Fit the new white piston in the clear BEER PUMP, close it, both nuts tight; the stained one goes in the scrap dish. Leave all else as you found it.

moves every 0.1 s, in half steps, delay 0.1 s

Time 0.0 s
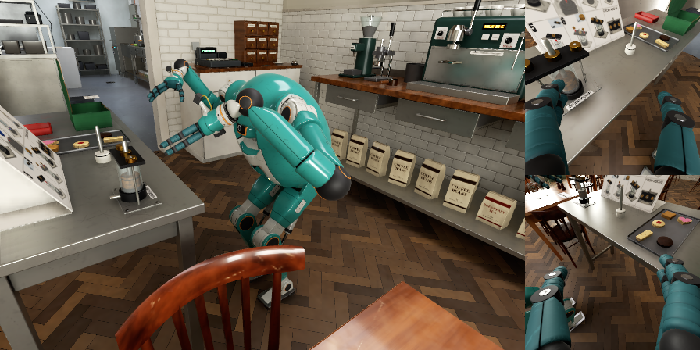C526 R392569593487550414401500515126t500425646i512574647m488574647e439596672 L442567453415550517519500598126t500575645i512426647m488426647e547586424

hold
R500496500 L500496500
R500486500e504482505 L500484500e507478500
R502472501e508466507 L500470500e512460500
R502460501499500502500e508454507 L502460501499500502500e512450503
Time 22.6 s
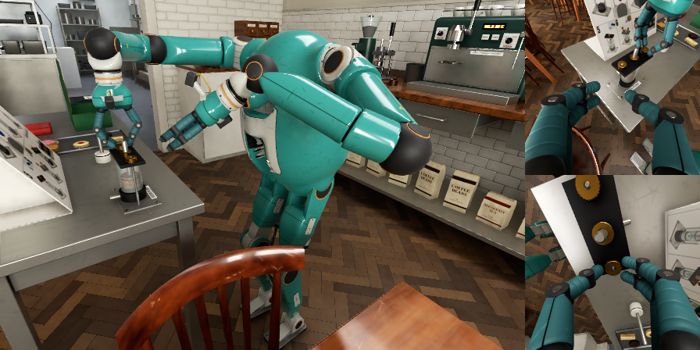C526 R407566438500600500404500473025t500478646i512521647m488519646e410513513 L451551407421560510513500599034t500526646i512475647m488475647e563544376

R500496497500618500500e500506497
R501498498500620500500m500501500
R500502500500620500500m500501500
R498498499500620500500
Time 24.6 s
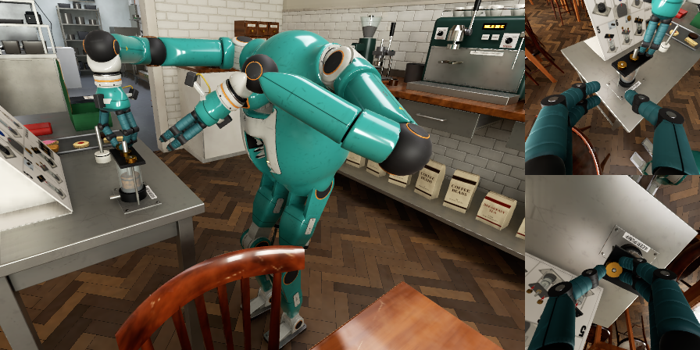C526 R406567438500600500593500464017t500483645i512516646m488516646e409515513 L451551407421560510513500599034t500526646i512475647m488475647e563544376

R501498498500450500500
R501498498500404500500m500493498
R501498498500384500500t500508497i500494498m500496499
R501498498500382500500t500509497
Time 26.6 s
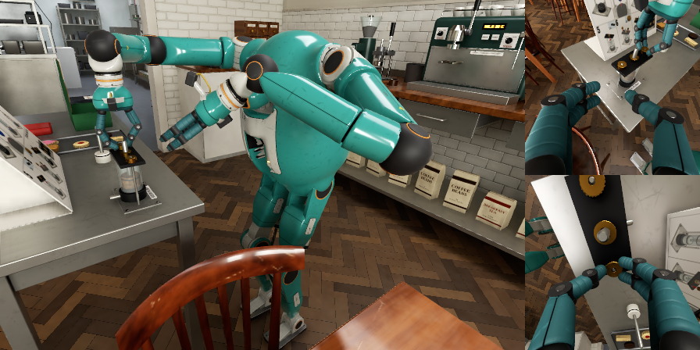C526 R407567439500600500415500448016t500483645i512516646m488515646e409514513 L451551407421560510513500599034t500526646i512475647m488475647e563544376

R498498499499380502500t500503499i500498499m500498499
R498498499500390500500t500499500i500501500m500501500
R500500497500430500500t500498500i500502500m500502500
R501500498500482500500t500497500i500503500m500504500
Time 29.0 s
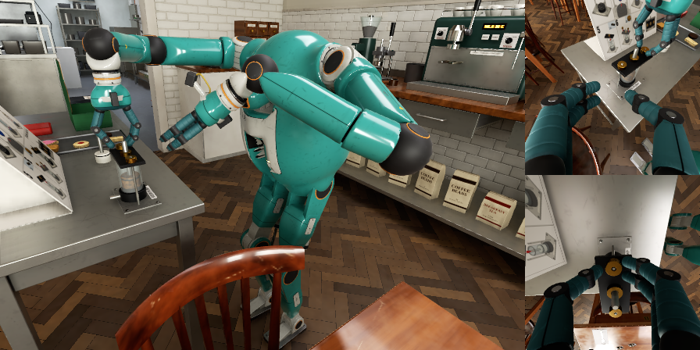C526 R406566438500600500588500548027t500478646i512521646m488521646e410514513 L451551407421560510513500599034t500526646i512475647m488475647e563544376

R502504501500620500500t500505500m500496500
R502502501500612500500t500505500i500496500
R500500500500570500500t500501500i500499500m500500501
Rt500504498i500497499m500498499
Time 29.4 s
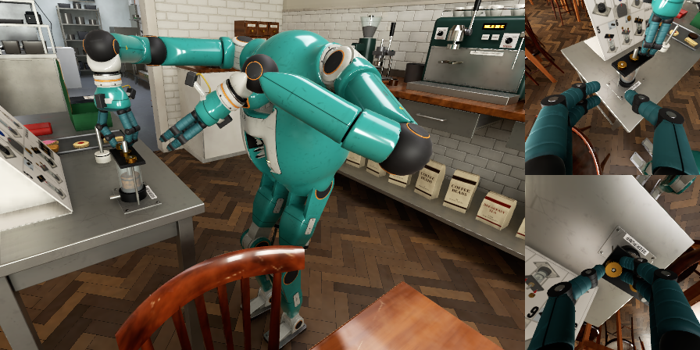C526 R406567438500600500595500468020t500481646i512518646m488518646e410514513 L451551407421560510513500599034t500526646i512475647m488475647e563544376

R500500500500504500500t500509496i500494498m500495498
Rt500513495i500491497m500491497
hold
R503498500500490500500i500491497
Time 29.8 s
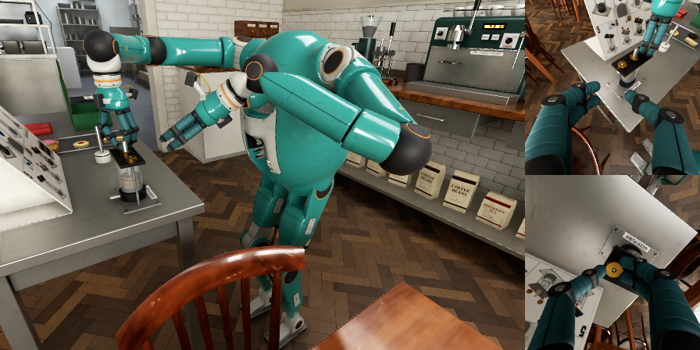C526 R406567438500600500593500464016t500483645i512517646m488516646e410514513 L451551407421560510513500599034t500526646i512475647m488475647e563544376

R501498498500450500500t500507498i500494498m500496499
R501498498500406500500t500508497i500493498
R501498498500384500500i500494498
R501500498500380500500
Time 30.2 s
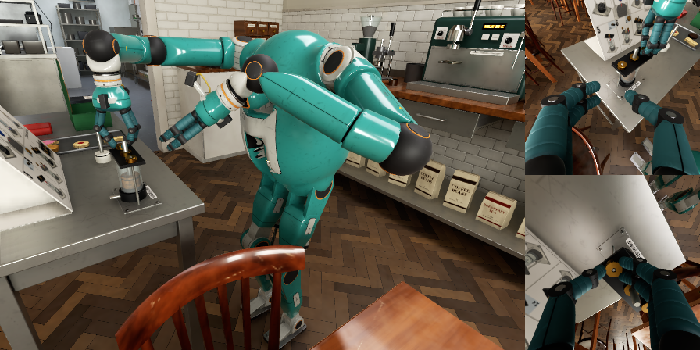C526 R406567438500600500599500510017t500483645i512517646m488516646e410514513 L451551407421560510513500599034t500526646i512475647m488475647e563544376

R501500498500380500500t500510496i500492497m500495498
R502498501500380500500t500511496i500491497m500494498
R502498501500380500500t500512496m500493498
R500498500500380500500
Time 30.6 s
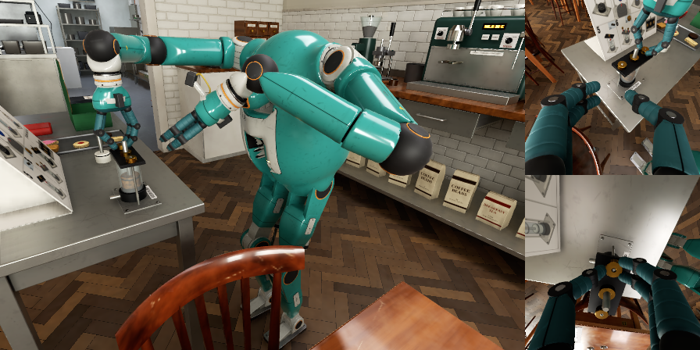C526 R406567438500600500554500584016t500483645i512516646m488516646e410514513 L451551407421560510513500599034t500526646i512475647m488475647e563544376

R502498501500380500500
R502500501500380500500
R499500502500380500500
R499500502500380500500
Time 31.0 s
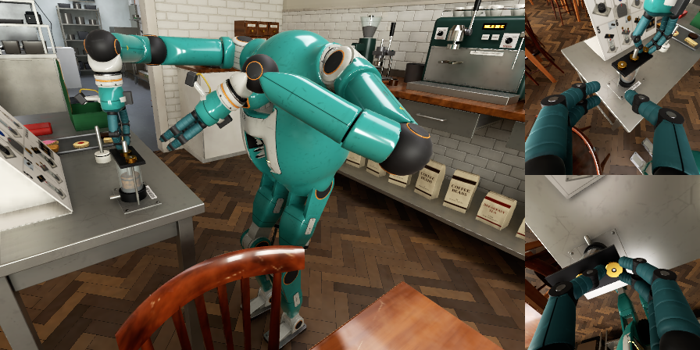C526 R407567438500600500468500595016t500483645i512517646m488516646e410514513 L451551407421560510513500599034t500526646i512475647m488475647e563544376

R499500502500380500500
R499500502500380500500
R499500502500380500500
R497500500501380498500
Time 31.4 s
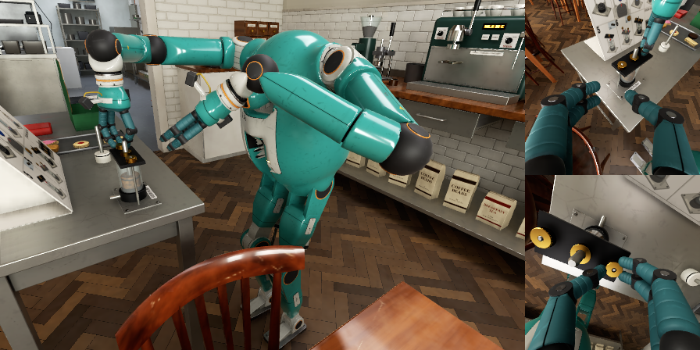C526 R407567438500600500406500534016t500483645i512517646m488516646e410514513 L451551407421560510513500599034t500526646i512475647m488475647e563544376

R497500500501380498500
R497500500498380499500
R497500500498380499500
R498500499500380500500t500509497i500493498m500495498
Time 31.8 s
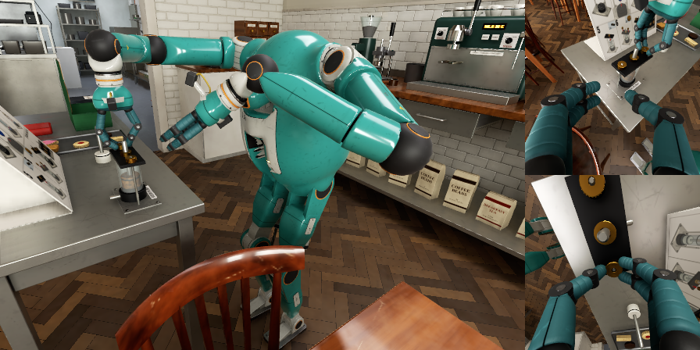C526 R407567439500600500415500448016t500483645i512516646m488515646e409514513 L451551407421560510513500599034t500526646i512475647m488475647e563544376

R498498499500380500500t500503499i500498499m500498499
R498498499500388500500t500499500i500501500m500501500
R498500499498430499500t500498500i500502500m500502500
R501500498500482500500t500497500i500503500m500504500
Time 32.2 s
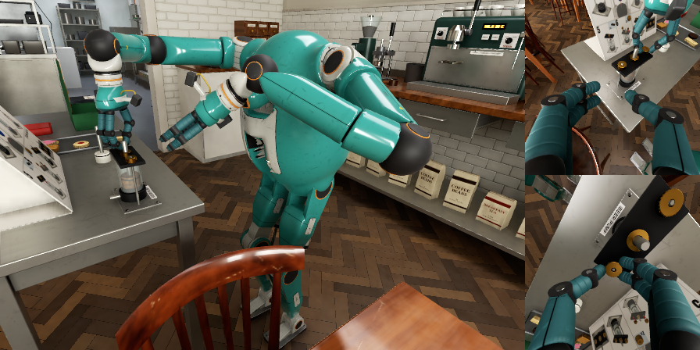C526 R406567439500600500481500402019t500481646i512518646m488516646e409514513 L451551407421560510513500599034t500526646i512475647m488475647e563544376

R501500498500546500500i500503500
R501498498500596500500t500498500i500502500m500503500
R500496500500616500500
R500494500500618500500
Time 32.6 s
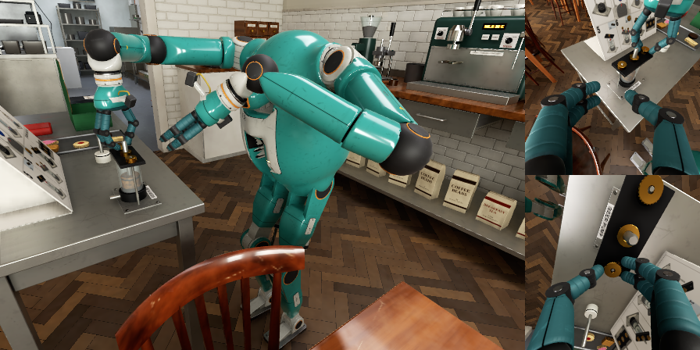C526 R407566438500600500442500418024t500479646i512520646m488520646e409513513 L451551407421560510513500599034t500526646i512475647m488475647e563544376

R501494498500620500500t500499499i500501500m500501500
R501494498502620501500
R501494498502620501500t500499500
R500496500500620500500e500506500
